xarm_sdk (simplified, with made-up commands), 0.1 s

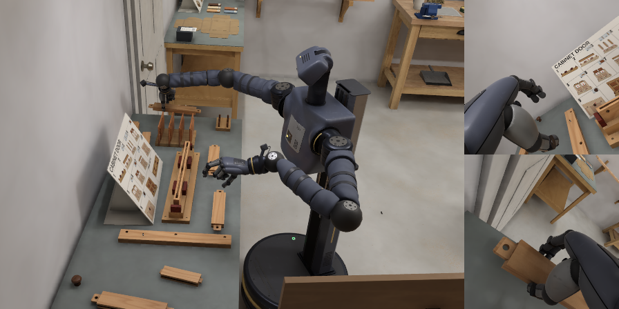R 487 -728 96, 0 0 -100, -37 -93 0, 42, tips 16 17 124, 23 74 125, 5 74 125, -10 42 56, -22 42 51. L 500 147 270, 54 -22 -82, -76 30 -58, 66, tips 15 -6 125, 24 -87 126, 7 -87 126, -10 -40 66, -22 -39 59. Base. Camera 929 1376 1268, -30 -77 -56, -94 34 5
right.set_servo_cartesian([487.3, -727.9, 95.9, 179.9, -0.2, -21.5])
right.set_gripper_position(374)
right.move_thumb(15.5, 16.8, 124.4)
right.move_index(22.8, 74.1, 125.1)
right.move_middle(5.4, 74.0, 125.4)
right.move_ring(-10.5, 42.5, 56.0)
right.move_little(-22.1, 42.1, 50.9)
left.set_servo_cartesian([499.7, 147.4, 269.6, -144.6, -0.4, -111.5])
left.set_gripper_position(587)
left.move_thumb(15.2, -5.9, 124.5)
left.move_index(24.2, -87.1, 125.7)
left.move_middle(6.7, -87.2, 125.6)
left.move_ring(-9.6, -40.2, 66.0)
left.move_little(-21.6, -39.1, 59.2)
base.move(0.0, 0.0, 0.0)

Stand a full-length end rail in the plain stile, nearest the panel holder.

right.set_servo_cartesian([487.1, -727.7, 96.4, 179.9, -0.1, -21.5])
right.set_gripper_position(241)
right.move_thumb(18.7, 61.8, 107.4)
right.move_index(21.0, 51.1, 118.2)
right.move_middle(5.2, 51.4, 116.9)
right.move_ring(-10.7, 42.6, 55.9)
right.move_little(-21.7, 42.1, 50.7)
left.set_servo_cartesian([499.5, 147.7, 269.6, -144.6, -0.4, -111.5])
left.set_gripper_position(583)
left.move_middle(6.7, -87.6, 125.7)
left.move_ring(-9.7, -40.8, 65.7)
left.move_little(-21.0, -39.0, 58.3)
base.move(0.0, 0.0, -0.1)
